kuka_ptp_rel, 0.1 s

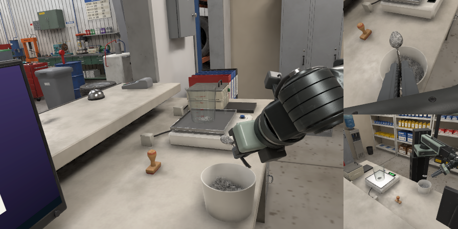R joints -8 100 -50 -103 -79, 633 -111 189, -12 -77 -63, -99 15 0, 6. Torso joints 750. Camera 939 319 450, -32 -90 -30, -93 36 -9

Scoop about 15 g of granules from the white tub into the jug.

GRIP(0.0)
